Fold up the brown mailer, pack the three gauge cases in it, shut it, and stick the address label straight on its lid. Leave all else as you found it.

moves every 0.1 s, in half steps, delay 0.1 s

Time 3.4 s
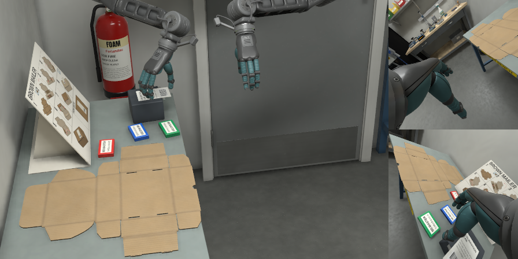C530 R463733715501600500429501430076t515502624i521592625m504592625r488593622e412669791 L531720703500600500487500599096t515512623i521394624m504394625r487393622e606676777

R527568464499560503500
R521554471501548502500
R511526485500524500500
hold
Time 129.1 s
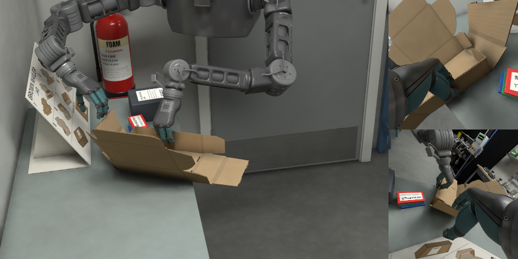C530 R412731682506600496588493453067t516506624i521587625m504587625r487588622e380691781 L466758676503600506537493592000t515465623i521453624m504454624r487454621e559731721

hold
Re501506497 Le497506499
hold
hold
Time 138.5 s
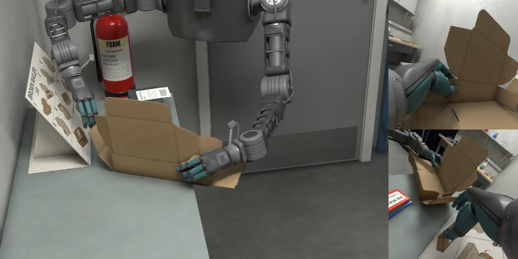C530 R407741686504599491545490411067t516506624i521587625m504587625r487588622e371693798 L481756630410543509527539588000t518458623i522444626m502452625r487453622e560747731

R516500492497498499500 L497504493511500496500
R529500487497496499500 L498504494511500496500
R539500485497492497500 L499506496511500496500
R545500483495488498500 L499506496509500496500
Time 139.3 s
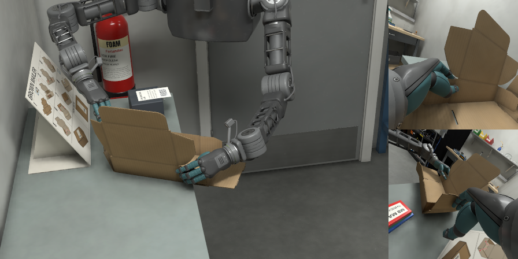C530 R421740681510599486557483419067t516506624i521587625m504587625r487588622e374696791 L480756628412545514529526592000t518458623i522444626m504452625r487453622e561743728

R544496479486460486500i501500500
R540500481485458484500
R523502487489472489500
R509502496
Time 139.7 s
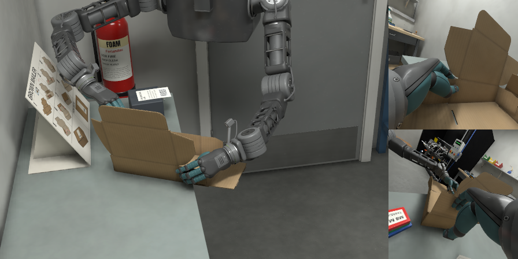C530 R430739676524595482575470442066t516506624i521586625m504587625r487588622e379703784 L480756628412545515529526592000t518458623i522444626m504452625r487453622e561744728

Ri500502500
hold
hold
hold
R503502503i500502500 L501506504494500502500
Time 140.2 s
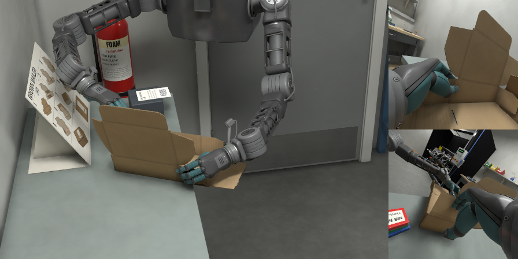C530 R431739675527594481577467445066t516506624i521586625m504587625r487588622e380704783 L480756628412545515529526592000t518458623i522444626m504451625r487453622e561744728

R507502506500502500500 L502508506489500504500
R509502507i500502500 L503508507487498505500
R509502507 L504508509486498503500
R508502505i500502500 L504510509487500505500
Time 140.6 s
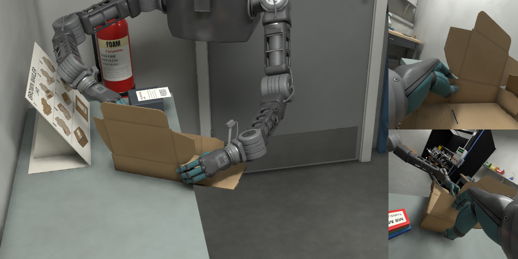C530 R432740676526594481577467445066t516506624i521587625m504587625r487588622e380704783 L481756629411544512528533590000t518457623i522444626m504452625r487453622e561745729

R506502504500502500500 L503510507487500505500
L503512507487500505500
L504512509487500505500
L504512509487500505500
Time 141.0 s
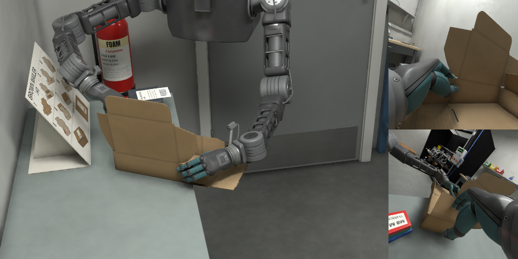C530 R433740677526594480576467444067t516506624i521587625m504587625r487588622e379704784 L481756630409542508527542587000t518457623i522444626m504451625r487453622e560748732

L503512507487498505500
hold
L502512506496500500500
hold
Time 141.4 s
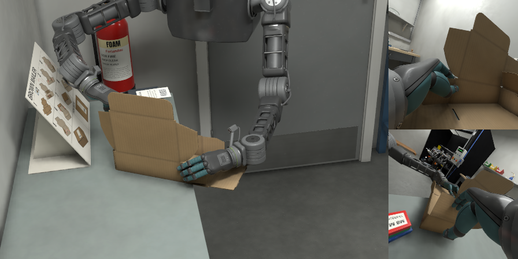C530 R433740677526594480576467444067t516506624i521587625m504587625r487588622e379704784 L481756631408539504525550583000t518457623i522444626m504451625r487453622e558749734

hold
hold
Ri500501501
R503502503
R504502505
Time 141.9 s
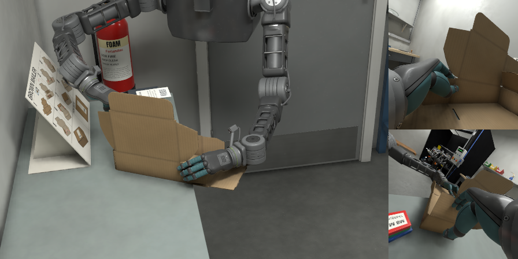C530 R433740677526594480576467444067t516506624i521587626m504587625r487588622e379704784 L481756631408539504525550583000t518457623i522443626m504451625r487453622e558749733

hold
Ri501502499
Ri501501499
R501502502
R504504500500498500500
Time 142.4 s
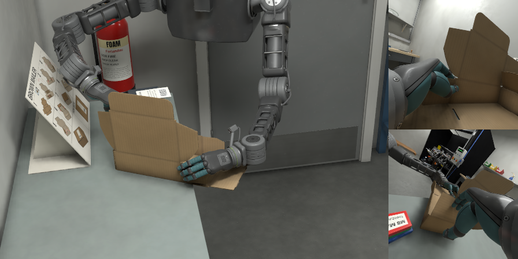C530 R434740677526594480576467444067t516506624i521588625m504587625r487588622e379704784 L481756631408539504525550583000t518457623i522443626m504451625r487453622e558749734

R514510497499496496500 L502512506498500501500
R519514495498494494500 L503514507496500501500
R521516494496494495500 L503514507494500502500
R518512497496496495500
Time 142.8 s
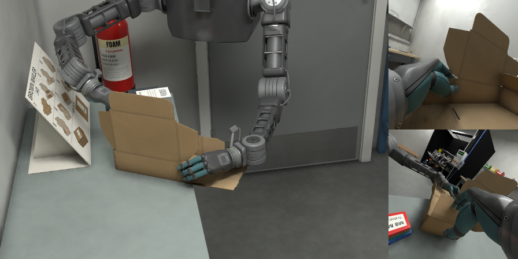C530 R436741676529593480577464447066t516506624i521587625m504587625r487588622e380706783 L481756631408539503525552582000t518457623i522443626m504451625r487453622e558749734

R509508501499498498500 Li496532482
hold
hold
R509518496500496500500t499506500i500496500m500495500r500496500
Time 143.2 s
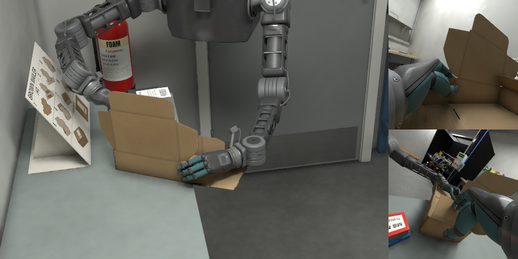C530 R438742675531593479577463448066t516506624i521587625m504587625r487588622e381708782 L481756631408538503525553581000t518457623i522443626m504452625r487453622e558749734

R516532492500492500500i500495500
R515536490503490501500t500505500m500495500r500496500
R511530494503492503500t500505500i500495500m500495500r500495500e518504478
R503520497502494506500i500495500m500495500r500495500e511496483
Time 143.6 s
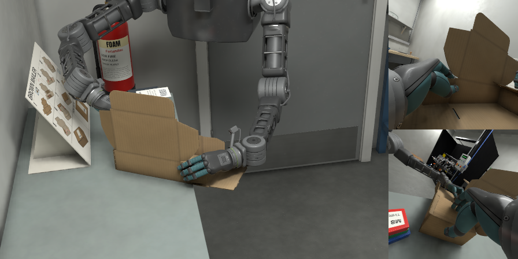C530 R440748674532593482580463453056t515512624i521582625m504582625r487583622e385710779 L482756631408538503525553581000t518457623i522443626m504451625r487453622e558750734

R497516499503494507500t500504500i500495500m500495500r500495500e509494484
R496518500505492509500t500504500i500495500m500495500r500495500
R497522499506492511500t500504500i500495500m500495500r500494500
R499530498508490514500t500504500i500495500m500501500r500494500
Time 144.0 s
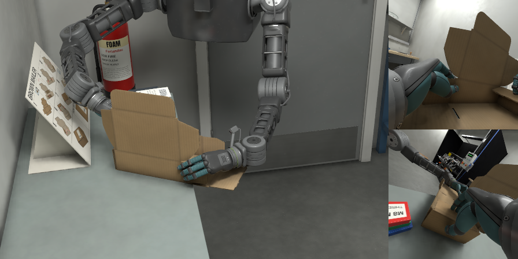C530 R440751673528595486584469457045t515517624i521576625m504578625r487576622e387710775 L482756631408538503525553581000t518457623i522444626m504451625r487453622e558750734

R499536498508490516500t500504500i500495500m500501500r500494500
R502540499509492518500t500504500i500501500m500502500r500499500
R500540500509494518500t500504500
R496530501509496518500t500504500
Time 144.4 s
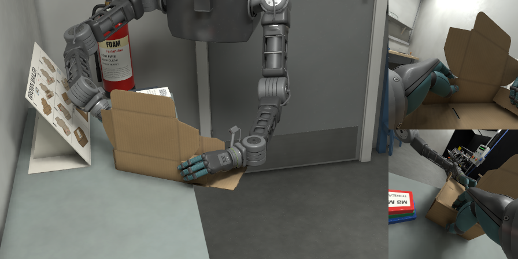C530 R440759672517598492590481461040t515522624i521574625m504579625r487573622e392709770 L482756631408538503525553581000t518457623i522443626m504451625r487453622e558750734

R494518500509496518500t500504500
R491508499507496519500t500504500
R493504498506496517500t500503500
R494502500504498511500t500503500
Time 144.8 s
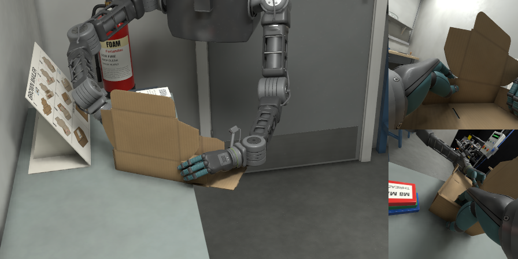C530 R438762672504600498593495464036t515527624i521576625m504579625r487574622e395707766 L482756631408538503525553581000t518457623i522443626m504451625r487453622e558750734

R496502501503498507500t500503500
Rt500503500
Rt500503500
hold
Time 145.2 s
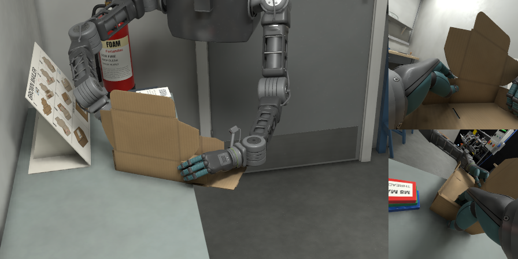C530 R437762672500600500594500465032t516531624i521576625m504579625r487574622e397705764 L482756631408538503524553581000t518457623i522443626m504451625r487453622e558750734

Ri499498500m500499500r500498499
Rt501513495i499490498m500495499r500496499
Rt503527488i499481496m500490498r500495499
R499502503t504534482i500476493m500488497r501493499
Rm500491497r501493498
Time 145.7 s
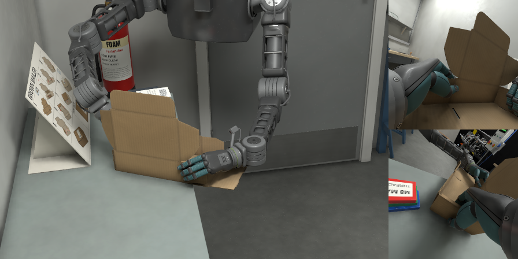C530 R437762672500600500594500465022t516537622i521573625m504574625r487573622e397705764 L482756631408538503524553581000t518457623i522443626m504451625r487453622e558750734

Rt504532483i499476493m500491498r501493498
Rt503530484m500493499r500494499
Rt502525486i499483495m500495499r500497500
Rt503526485i500482494m500495499r500498500 Lt497477489i497525488m501510494
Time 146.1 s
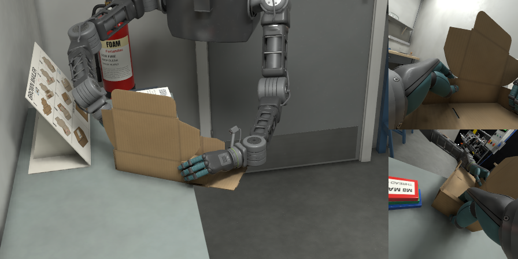C530 R436763672499600500594501465004t517546620i520564623m504565623r488565620e396705765 L482756631408538503524553581000t518457622i522443626m504451625r487453622e558750734

Rt503527485m500495499r500497500 L496508506t497492497i499509497m500504498
Rt503528484i499481493m500494498 L498504505t500501500i500499500m500499500r500499500
Rt503529484r500497500 L503500503501502497500t499503500i500497500m500497500r500496500
Rr500496499 L509494496507502495500t499505500i500496499m500496499r500494500
Rt503528484i500480493 L522488485518504491500t497520501i500485499m500484500r499475502
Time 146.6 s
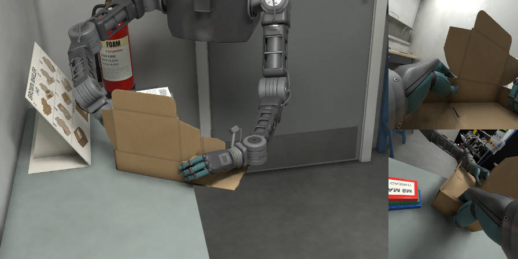C530 R436763672499600500594501465004t517545621i521564624m504564623r488564621e397705765 L482756631408539503525553581000t519458623i522441627m504449626r487452622e558750734

Ri500479492m501493497r500495498 L540486474527506486500t497531501i499475498m500473500r499472501
L551484470529506481500t498530501i499475499m501473500r501473500
L551484472528504479500t499518501i499486500m500482500r501485499
L554480478523500476500t499507500m500489500r501489499
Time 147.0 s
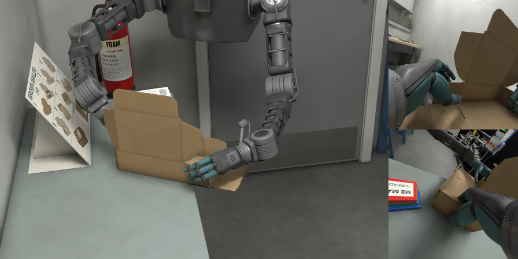C530 R437762672500600500594500465004t517546621i522564625m504565623r487564621e397705764 L490754627412546514532535588053t516487624i521416625m504423625r487422623e565743727

L556472483517498470500r500494499
Rt501527484m500492497 L550458507507496463500e568472487
L538448537500494455500e582482501
L518448570494496449500
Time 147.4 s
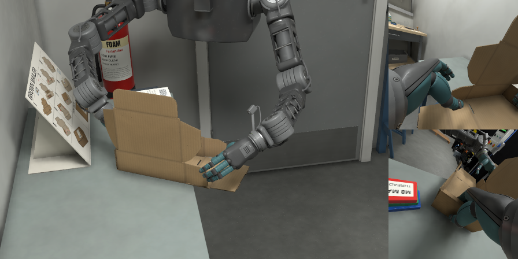C530 R437762672500600500594500465004t517546621i522564625m504565623r487564621e397705764 L502747625424562520536515592068t515494624i521411626m504412625r487411622e576736722

L499450592487498447500
L480458606478500448500
Rt501526485r501495498 L466468613473504450500
L458474616471508451500
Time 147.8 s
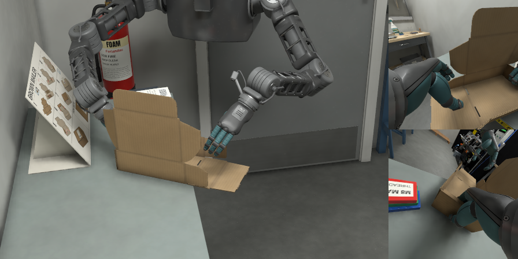C530 R437762672500600500594500465004t517546621i522564625m504565623r487564621e397705764 L504738643454588510538510592068t515494624i521411626m504412625r487411622e591733724

L454476616472508453500
L443482605476506460500
L427490590482502470500
L409498571492498484500
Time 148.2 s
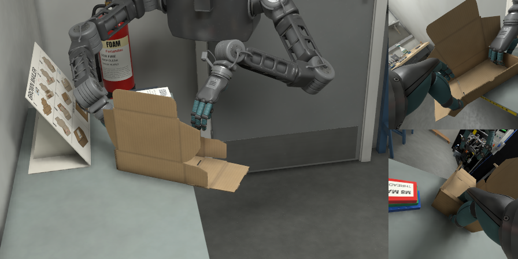C530 R437763672500600500594500465004t517546621i522564625m504564623r488564620e397705764 L495734667486599492546514588068t515494624i521411626m504412625r487411622e589730722

L395506557498494494500
L391510550502492499500
Rt500526486m501492496 L390510548502490499500
L390510548500490500500e394492502
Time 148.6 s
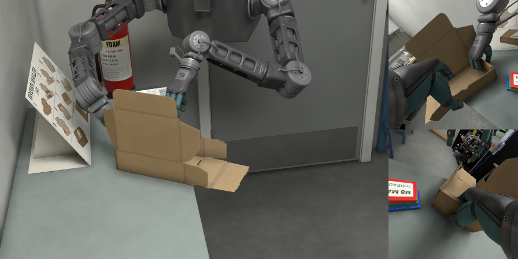C530 R437762672500600500594500465004t517546621i522564625m504564623r488564620e397705764 L473735680494599488543514589068t515494624i521411626m504412625r487411622e568731719

Rt500527485i498478492m500490496 L392512549498492501500
L412530539500494500500
L438550530500496500500
L470540516
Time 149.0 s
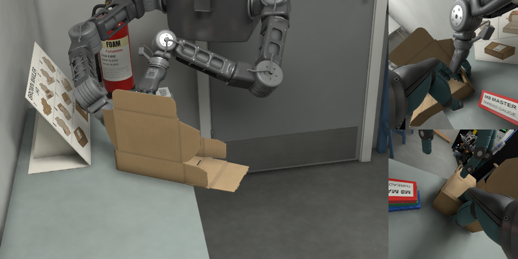C530 R437762672500600500594500465003t516546622i521564625m504564623r488564620e397705764 L453737689495599487538514592068t515494624i521411626m504412625r487411622e547730720

L491516505
L499502498
hold
Rt500525487i500481493m501491496
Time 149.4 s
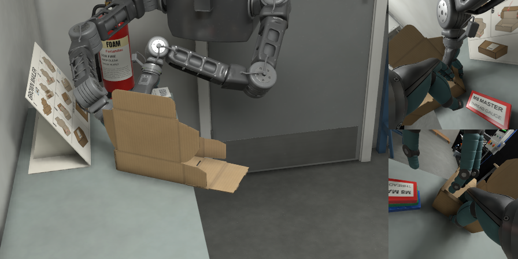C530 R437762672500600500594500465003t516545622i520564625m504564623r488563620e397705764 L447744691495599487536514592068t515494624i521411626m504412625r487411622e544732722

R500502500t499517492i500485495m501493497r500497499 L505504496501502502500
R500504500t498511495i500489496m501495497r500498499 L509508490500504500500
Rt498509496i500491497m500497498 L513512489500504500500
Rt498507497i500493498r500499500 L510514492500504500500
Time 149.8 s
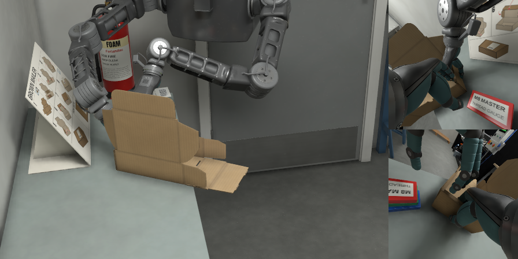C530 R437763672500600500594500465004t516545622i521564625m504564623r488563620e397705764 L447745691495599487537514592068t515494624i521411626m504412625r487411622e545733722

Rt498506498i500494498m500498499 L505518496
Rt498505499i500495499m500499500r501500500 L502522499
Rt499506498 L502526499
L503532501
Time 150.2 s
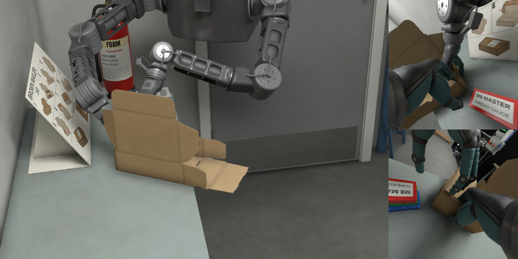C530 R437763672500600500594500465006t516543623i521564625m504564623r488563620e397705764 L449747689494599487539514591068t515494624i520412626m504412625r487411622e548734722

Rr499501500 L503534501i501499500
Ri500495499m500499500
Rt499505498i500496499r499502501
Li502499501
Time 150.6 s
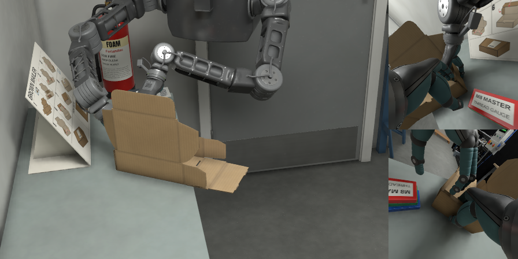C530 R437763672500600500594500465006t515543623i521564625m504564623r488564620e397705764 L449748689492598484539518590067t515494624i520412625m504412625r487411622e549735723

hold
Rt500505498 Li503499501
Rt500504499i500497499m501500500 L503528501t500495500i502505501m500505500r500505500
Rt500502500i500499500m501500500 L503516501t500494500i501505501
R501500502t500499500i500501500m500501500r500501500 L504500499m500505500r500505500
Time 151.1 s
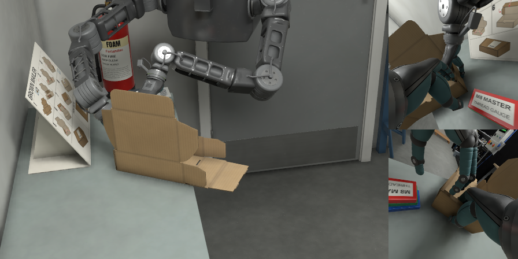C530 R437763672500600500594500465006t516543623i521564625m504564623r488565621e397705765 L449748689491598484539518590066t515493624i521412625m504413625r487412622e549735723

R501498502t500497500i500503500m499503500r500503500 L515490490512504491500t500496500i500505500m500500499e504482488
Rt500495500i500505500m499505500r500505500 L530484478514508492500t500492500i499508500m500501500e519480482
R500496500t499479501i500513500m500514501r500511500 L547484461516512492500t501489499i499508499m500503499
Ri500509500m500510502r500507500 L557490453519518488500t500503500i500499500m500501500
